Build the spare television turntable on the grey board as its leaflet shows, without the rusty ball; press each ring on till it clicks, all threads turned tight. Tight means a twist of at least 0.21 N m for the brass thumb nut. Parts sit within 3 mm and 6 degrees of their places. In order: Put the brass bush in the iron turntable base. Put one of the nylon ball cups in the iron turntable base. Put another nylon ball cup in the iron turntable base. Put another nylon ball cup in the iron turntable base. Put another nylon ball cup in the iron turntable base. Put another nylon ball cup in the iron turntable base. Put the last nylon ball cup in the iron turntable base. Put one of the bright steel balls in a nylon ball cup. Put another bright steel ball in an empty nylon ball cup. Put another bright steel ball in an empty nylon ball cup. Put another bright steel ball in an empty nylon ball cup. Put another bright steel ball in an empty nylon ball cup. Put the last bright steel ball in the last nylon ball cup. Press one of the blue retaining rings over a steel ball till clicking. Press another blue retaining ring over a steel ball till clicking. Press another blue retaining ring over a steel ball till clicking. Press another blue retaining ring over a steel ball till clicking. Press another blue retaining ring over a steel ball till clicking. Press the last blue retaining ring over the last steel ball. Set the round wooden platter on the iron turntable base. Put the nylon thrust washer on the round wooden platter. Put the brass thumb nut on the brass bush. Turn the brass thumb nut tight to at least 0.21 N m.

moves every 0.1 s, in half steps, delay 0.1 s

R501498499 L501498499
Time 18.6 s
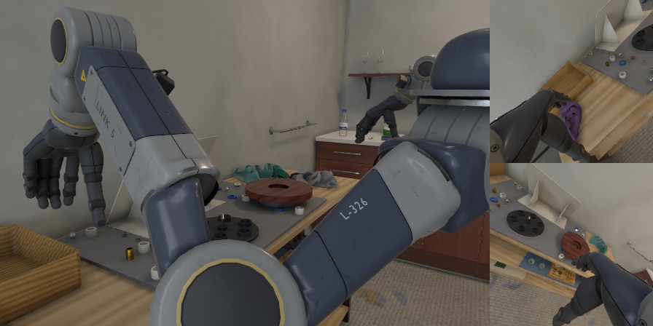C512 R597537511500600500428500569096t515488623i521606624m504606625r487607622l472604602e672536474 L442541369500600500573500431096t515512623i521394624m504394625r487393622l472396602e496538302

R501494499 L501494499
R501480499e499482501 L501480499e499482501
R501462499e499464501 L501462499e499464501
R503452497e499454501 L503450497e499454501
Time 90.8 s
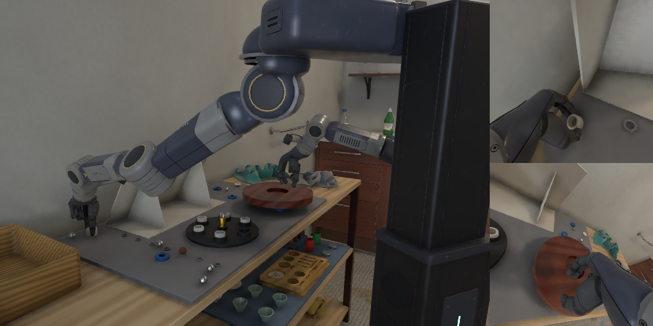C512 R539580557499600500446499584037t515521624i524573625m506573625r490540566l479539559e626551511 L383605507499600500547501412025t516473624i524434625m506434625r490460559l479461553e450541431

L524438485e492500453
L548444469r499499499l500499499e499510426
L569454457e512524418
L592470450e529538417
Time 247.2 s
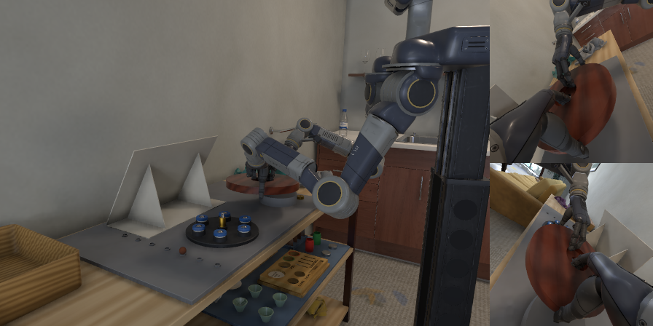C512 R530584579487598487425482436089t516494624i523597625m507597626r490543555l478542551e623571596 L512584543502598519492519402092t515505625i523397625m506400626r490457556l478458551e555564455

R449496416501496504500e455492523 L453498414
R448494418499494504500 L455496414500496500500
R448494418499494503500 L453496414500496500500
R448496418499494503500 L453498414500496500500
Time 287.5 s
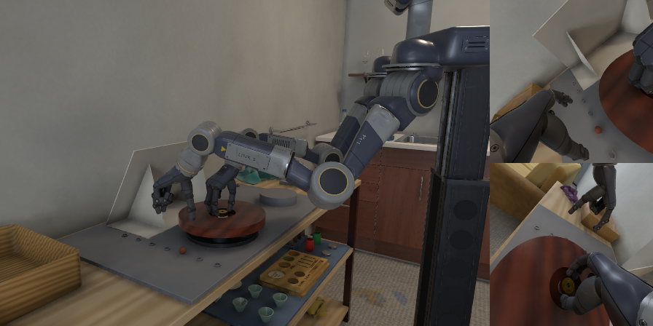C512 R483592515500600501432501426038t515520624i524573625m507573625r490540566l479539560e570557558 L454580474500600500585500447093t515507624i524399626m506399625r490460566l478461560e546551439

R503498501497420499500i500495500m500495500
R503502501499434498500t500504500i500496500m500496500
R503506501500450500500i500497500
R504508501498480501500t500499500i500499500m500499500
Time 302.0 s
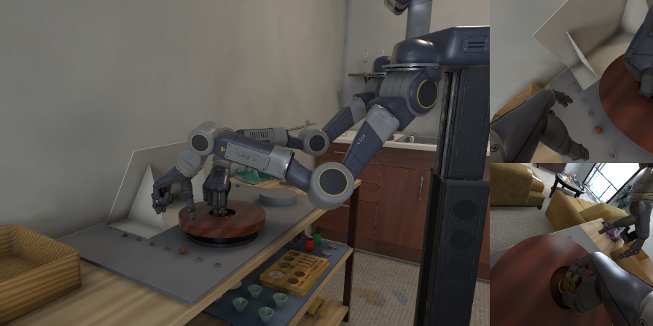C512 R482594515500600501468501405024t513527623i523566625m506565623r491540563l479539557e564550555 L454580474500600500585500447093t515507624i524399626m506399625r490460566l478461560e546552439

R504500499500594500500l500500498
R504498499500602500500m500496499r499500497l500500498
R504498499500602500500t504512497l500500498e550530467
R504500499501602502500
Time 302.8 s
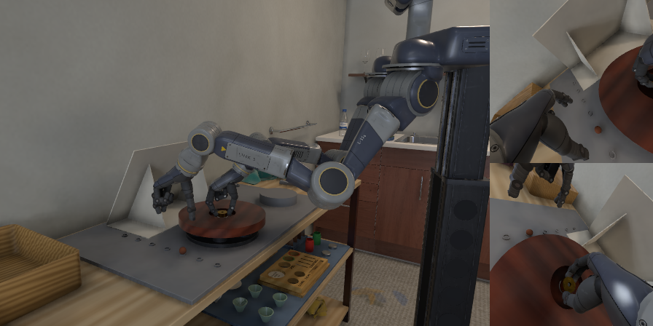C512 R483594515501600500402501519024t513527624i524566625m506565624r490541557l478541552e578559541 L454580474500600500585500447093t515507624i524399626m506399625r490460566l478461560e546551439

R501498497500528500500t500498500i500502500m500502500
R502498499500510500500t501497500i500503500m500503500
hold
hold
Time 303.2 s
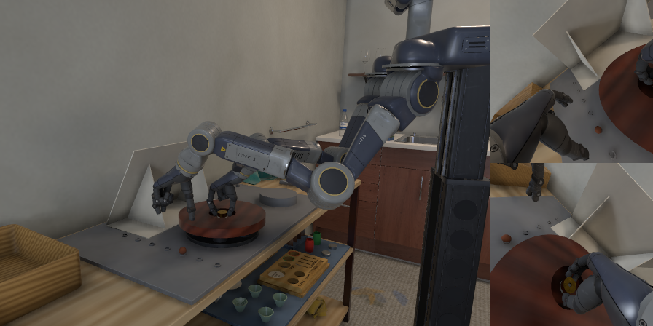C512 R482594515501600500407501536029t513524624i524568625m506567624r490540558l478540553e577557540 L454580474500600500585500447093t515507624i524399626m506399625r490460566l478461560e546551439

R503498501500496500500i500502500m500502500r500500502l501500502
R503498501500492500500t501498500i500504500m500504501
R503492501500480500500r500501504
R503486501500464500500t501498500r500500504l500500502
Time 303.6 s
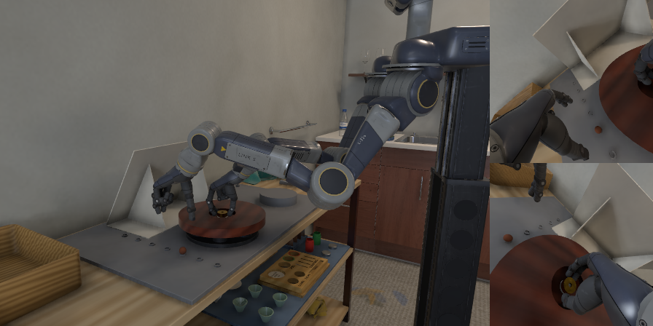C512 R482594515501600500406501534033t513523624i524571625m506570624r490540560l479540554e577557540 L454580474500600500585500447093t515507624i524399626m506399625r490460566l478461560e546551439

R503490503498438501500m500501500r500500502
R503496503498412501500m500501500r500500502l500500502
R503498503500400500500r500500502l500500502
R501498502500398500500i500501500r500500502
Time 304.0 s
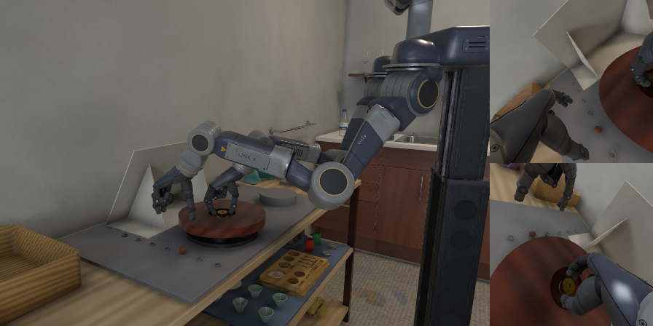C512 R483592515501600500402501479037t514521624i524573625m506573625r490540564l478540557e578561547 L454580474500600500585500447093t515507624i524399626m506399625r490460566l478461560e546551439

R501498502498396501500r500500502l500500502
R503498501498394501500t501502500i500498500m500498500l501499502
R503498501498404501500t501504500i500496500m500495500
R503496501498416501500i500496500
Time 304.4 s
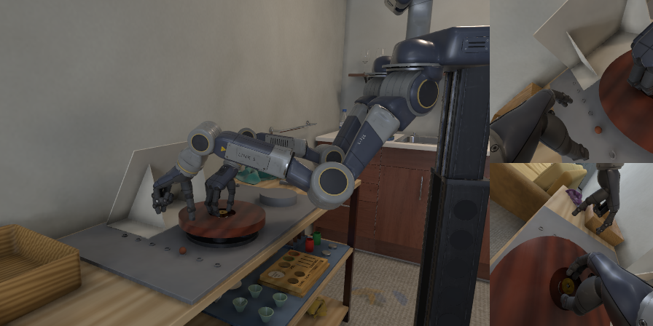C512 R482592515501600502438502422037t515521624i524573625m506573625r490540566l479539559e570556552 L454580474500600500585500447093t515507624i524399626m506399625r490460566l478461560e546551439

R503498501497424499500t500503500i500496500m500495500
R503504501497440499500t500498500i500496500m500496500
R504508501498460501500t500499500i500501500m500501500
R505506503500494500500t500504500i499500500m500500499r500501499l500500499
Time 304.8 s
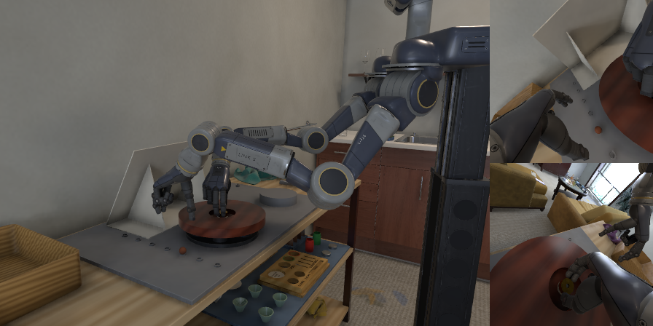C512 R482593515501600501489501401029t515523624i524567625m506566625r490540566l479539560e556540554 L454580474500600500585500447093t515507624i524399626m506399625r490460566l478461560e546551439

R505500503500526500500t500511498i499497499m500496498r500500497l500500498
R507500502500552500500t501515497i499493499m500493498l501500497
R506498500500570500500r500500497
R504498501500580500500t503513497i499495499m500495499r500500497l501500497e564568483
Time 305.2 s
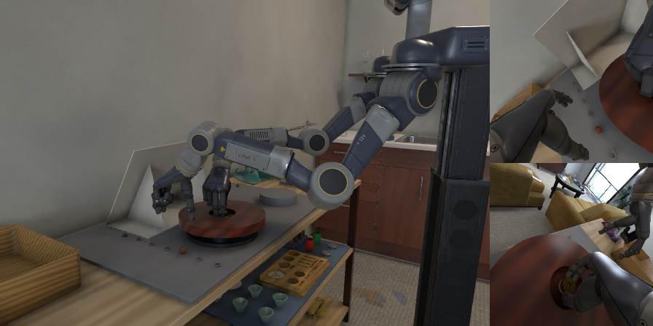C512 R482594515501600501469501405024t513527624i523566625m506565624r490540563l479539557e564550554 L454580474500600500585500447093t515507624i524399626m506399625r490460566l478461560e546551439

R504500499500592500500i499494498m499493498r500500497
R504500499500602500500t504513497r500500497l500500498
R504500499500602500500r500500497l500500498e552530466
R504500499500602500500
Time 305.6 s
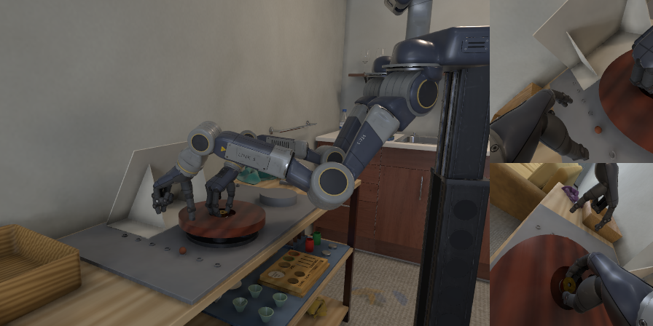C512 R482594515501600500415501448023t513527624i523566625m506564624r491540560l479539554e577560549 L454580474500600500585500447093t515507624i524399626m506399625r490460566l478461560e546551439

R504500499502602499500r500501498l500501498
R504500499503600501500t504512497m500495498
R503498497501582502500t501505499i500497499m500498499l501500500
R503498497501556502500t500499500i500501500m500501500r500499501l500499501
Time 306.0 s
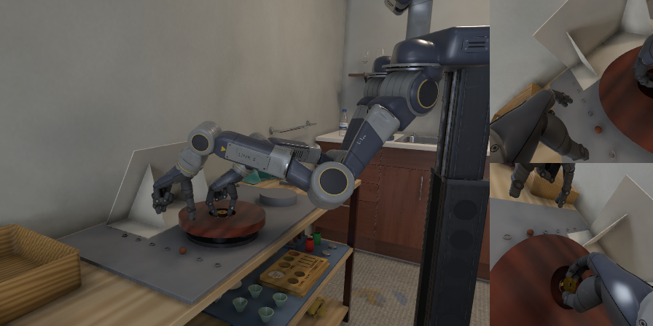C512 R482594515501600500402501518023t514527624i523566625m506564624r491540558l479540552e579559541 L454580474500600500585500447093t515507624i524399626m506399625r490460566l478461560e546551439

R502498499501530502500t500498500i500502500m500501500
R502498499t501497500i500503500m500502500
R502498499500504500500t501497500i500503500m500503500
Ri500501500
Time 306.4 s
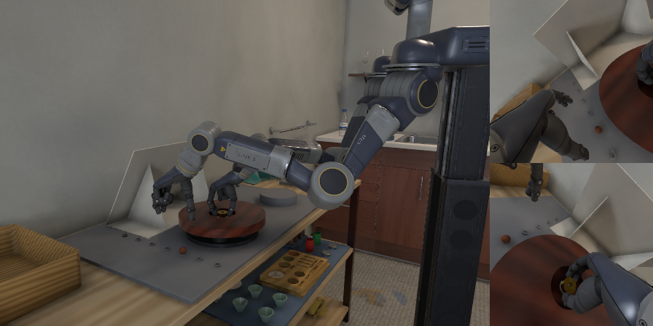C512 R482594515500600500407500537028t513524624i523568625m506566624r491539559l479539553e578557539 L454580474500600500585500447093t515507624i524399626m506399625r490460566l478461560e546551439

R503498501500500500500m500501500
Ri500501500m500502500r500500502l501500502
R503498503500496500500t501499500m500503500l501499502
R503498501500492500500t501498501i500503501m501504501r499501504l500501504
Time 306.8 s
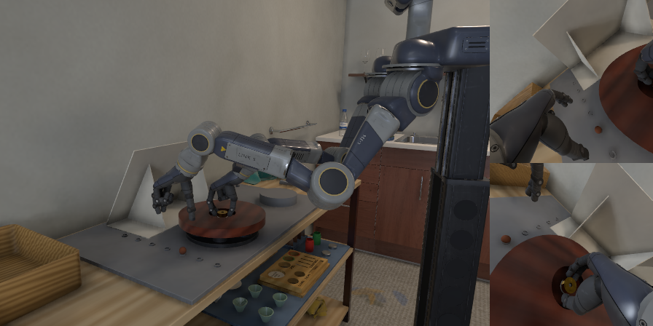C512 R482594515500600500407500537032t513522624i523570625m506570625r491539560l479539554e578557539 L454580474500600500585500447093t515507624i524399626m506399625r490460566l478461560e546551439

R503494501500484500500i500503501r499501504l500500503
R503488501500472500500t501499500r500500502
R503488503500446500500r500500502l500500502
R503494503500418500500r500500502
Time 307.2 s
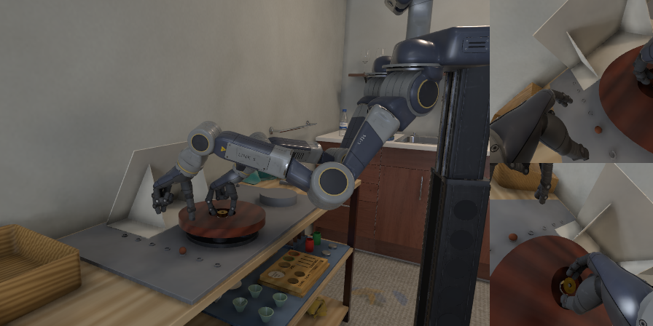C512 R482593515501600500403501525037t514521625i523573626m506573625r490540564l479539558e579558540 L454580474500600500585500447093t515507624i524399626m506399625r490460566l478461560e546551439

R501498504500402500500e488510548
R501498502498396501500l500500501
R503498501498394501500
R502498499498394501500
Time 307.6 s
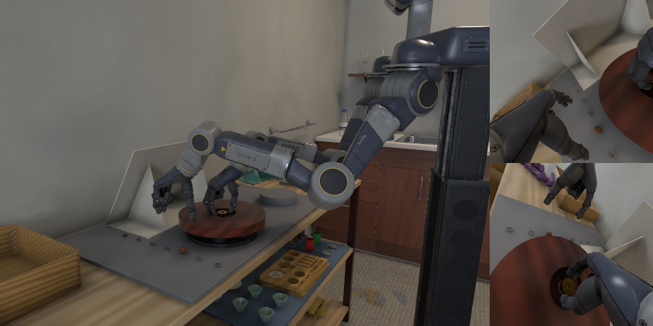C512 R482592515501600501409501458037t515521624i523573626m507573625r490540565l479539559e577560549 L454580474500600500585500447093t515507624i524399626m506399625r490460566l478461560e546552439

R503498501498400501500t500504500i500494500m500495500
R503496501498412501500
R503496501497422499500t500504501i500494500m500494500
R503500501497436499500t500501500i500498500m500499500
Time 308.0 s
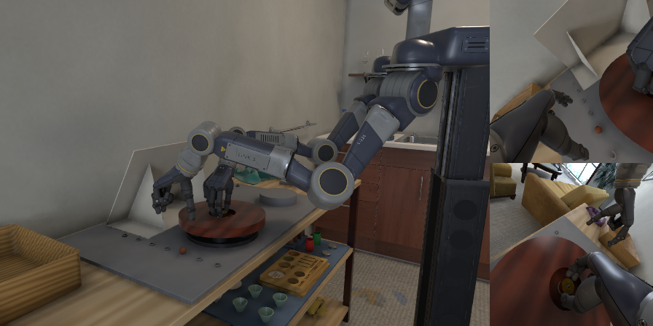C512 R482592515500600501462501408031t515523624i523568626m507569626r490540566l479539560e564550554 L454580474500600500585500447093t515507624i524399626m506399625r490460566l478461560e546552439

R503508501500452500500t500504499i500498499m500499499l500500499
R505510503500480500500t501509497i500496498m500497498r500500497l501500497
R505502503500512500500t501513497i499494498m499495498
R505500503500542500500r500500497l501501497
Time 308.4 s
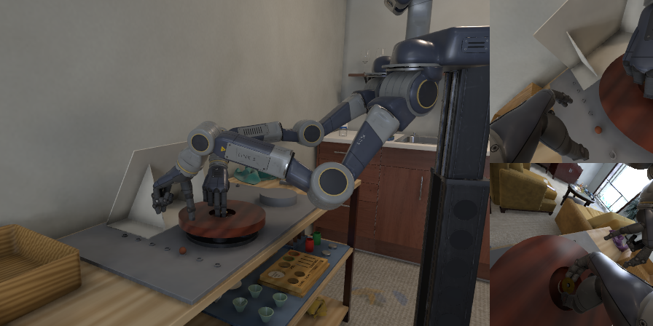C512 R482594515501600501495501400026t515525624i524566625m507566624r490540565l479539558e554536555 L454580474500600500585500447093t515507624i524399626m506399625r490460566l478461560e546552439

R506500500501564502500t501512497i499492498m500496499r500500497l501501497
R506500500500576500500m500496499
R504500501500588500500t504512497r500500497l500500498
R504500499500600500500l500500498
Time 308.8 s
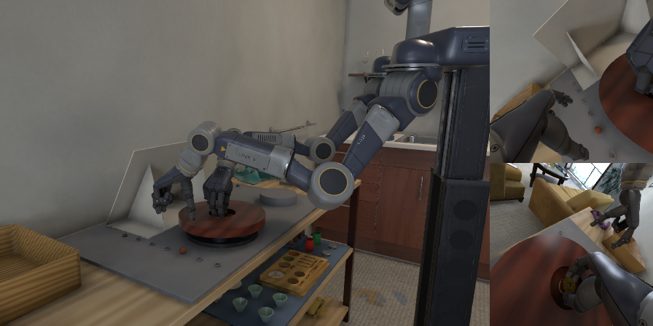C512 R482594515501600501447501415023t512527623i524565625m506564624r490540560l479540554e569556554 L454580474500600500585500447093t515507624i524399626m506399625r490460566l478461560e546552439

R506500498500604500500r500501497l500500498e556538471
R506500498500602500500
R504500499500600500500
R504500499501600502500t506511498r499501499l500501499
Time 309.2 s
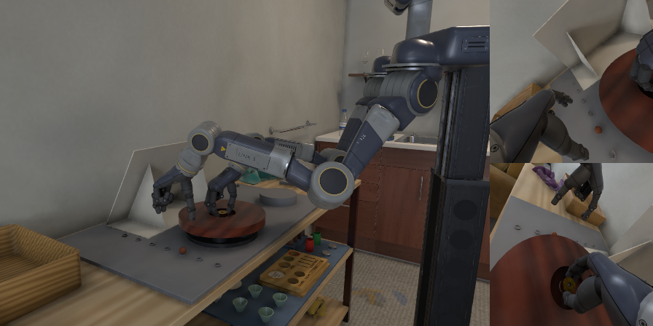C512 R482594515501600500406501466023t513527623i524566625m506564624r490541558l479540552e577561549 L454580474500600500585500447093t515507624i524399626m506399625r490460566l478461560e546551439

R503500497501592502500t503507499i499495499m500497499r500501499
R503500497501568502500t500501500i500499500m500499500r500499500l500500501
R503500497502540499500t500499500i500501500m500501500r500499501l500499501
R504500499502518499500t501498500i500503500m500503500
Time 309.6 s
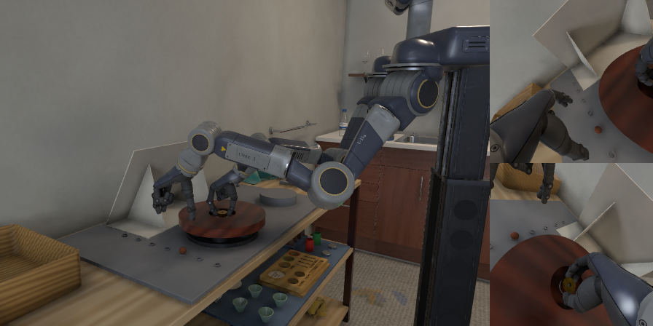C512 R482594515500600499404500529024t512526624i524566625m506565624r490541557l479540552e578558542 L454580474500600500585500447093t515507624i524399626m506399625r490460566l478461560e546551439

Rt501497500i500503500m500503500
R503498501
Rt500499500
Ri500501500
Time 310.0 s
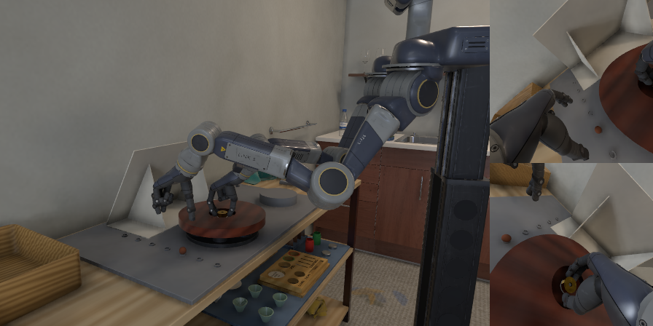C512 R482594515500600500407500536031t513523624i524569625m506568625r490540558l478540553e577557540 L454580474500600500585500447093t515507624i524399626m506399625r490460566l478461560e546551439

R503498501500496500500m500501500
R503494501500488500500t501498500i500503500m500504500r500500503l501499502
R503488501498476501500r500500504
R503488501498456501500t502498500r500499503l500500505
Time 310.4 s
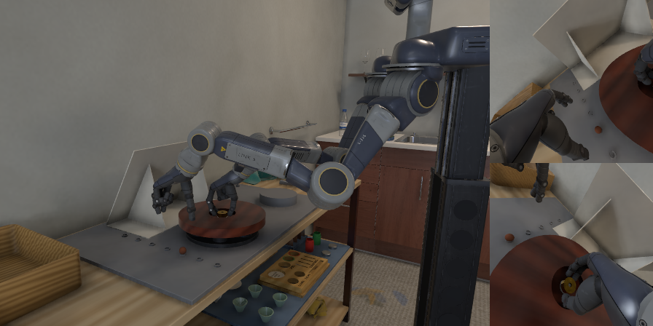C512 R482593514500600500404500527035t513522624i524572625m506572625r490540560l479539554e578558542 L454580474500600500585500447093t515507624i524399626m506399625r490460566l478461560e546551439

R503494501500428500500i500501500r500500502l500501503
R503496501500406500500i500501500m500501500r500500502l500500503
R503498503500398500500m500501501r500500502e485500530
R501498504498398501500t500499501r500500502l500500502
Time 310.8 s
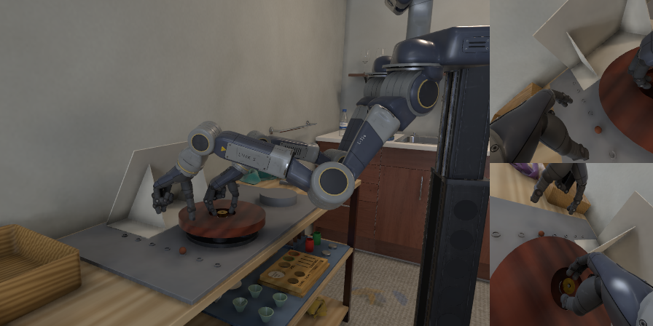C512 R483592515501600501407501464037t515521624i524573625m506573625r490540563l478539558e577561549 L454580474500600500585500447093t515507624i524399626m506399625r490460566l478461560e546551439

R501498502498396501500r500500502
R500496500498396501500t500504500i500496500m501495500r500501502
R503496501498408501500t500506500
R504496501498420501500i500496500m500495500
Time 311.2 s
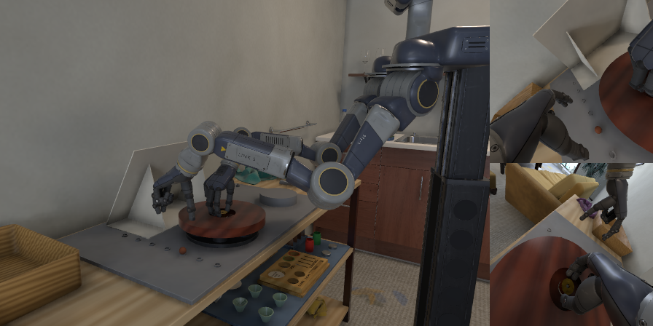C512 R482592515500600501456501410032t515523624i524570625m507570625r490540566l478539559e565552554 L454580474500600500585500447093t515507624i524399626m506399625r490460566l478461560e546551439

R504500501499428498500t500499500i500496500m500495500
R503506501499444498500t500501500i500498500m500499500
R503508501498468501500t501505499m500499499
R504506501498500501500t501512498i499497499m500496498r500500497l501500498
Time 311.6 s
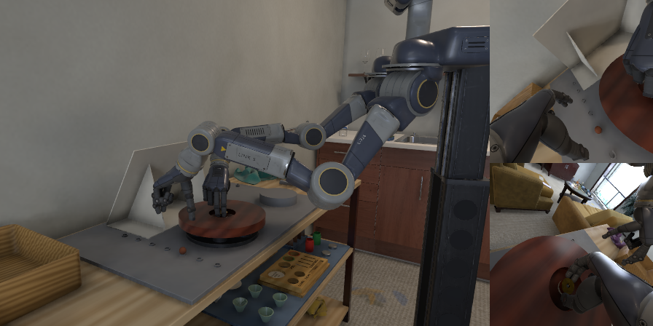C512 R482594515501600501495501400028t515524624i524567625m507566625r490540566l478539559e554536555 L454580474500600500585500447093t515507624i524399626m506399625r490460566l478461560e546551439

R505500503500530500500t501516496i499494498m499494497
R506500500500556500500m500495498r500500497l501501497
R506500500500574500500t502514497i499494499m500495499r500500497
R506498498500584500500t504513497l500500498
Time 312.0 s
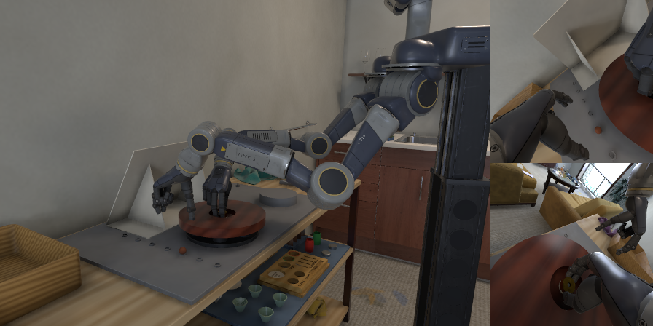C512 R482594515501600501460501409023t513527624i524566625m506565624r490540562l479540556e564551554 L454580474500600500585500447093t515507624i524399626m506399625r490460566l478461560e546552439

R506500498500594500500t505513497r500500497l500500498
R506500498500602500500l500500498e560544470
R506500498500604500500r500500497l500501498
R505500496500602500500
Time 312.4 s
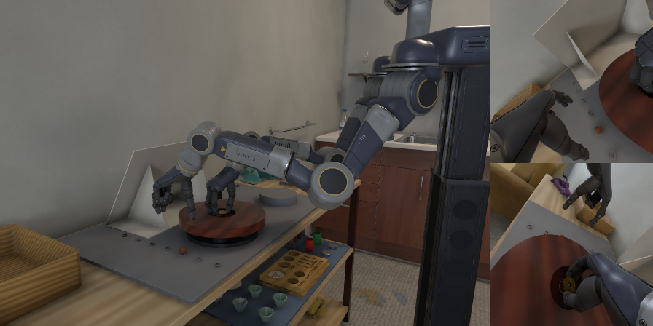C512 R482594515501600500413501451023t513527624i524566625m506565625r490540559l479540554e575559551 L454580474500600500585500447093t515507624i524399626m506399625r490460566l478461560e546551439

R503500497501600502500t506513497m500494498r499501498l500501498
R503500497503598501500t505511498i499495499m500495499
R503500497500578500500t502504499i500498499m500498499r500500501l501500500
R503500497501550502500t499499500i500501500m500501500l500499501e489478468
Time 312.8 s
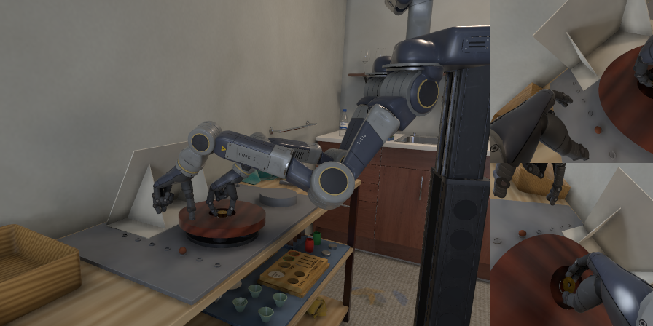C512 R482594515501600499403501526024t513527624i524566625m506565625r490541557l479541552e578559542 L454580474500600500585500447093t515507624i524399626m506399625r490460566l478461560e546551439

R503498497501526502500t500498500i500502500m500502500
R504498499500510500500t500497500i500504500m500503500
Rt501496500i500504500m500503500
Rt500497500m500503500
